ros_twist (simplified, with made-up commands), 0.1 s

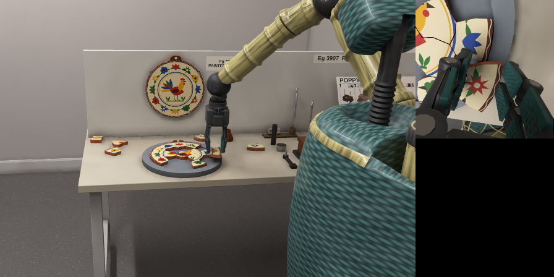R 772 -105 68, 0 0 -100, -48 -87 0, 41. Base. Camera -505 822 711, 76 -53 -36, -56 -83 4

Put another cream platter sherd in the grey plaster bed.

twist: {linear: {x: 0.016, y: 0.076, z: -0.027}, angular: {x: -0.01, y: 0.02, z: -1.11}}
gripper: {position: 0.033}
cmd_vel: {linear: {x: 0.000, y: 0.000}, angular: {z: 0.00}}
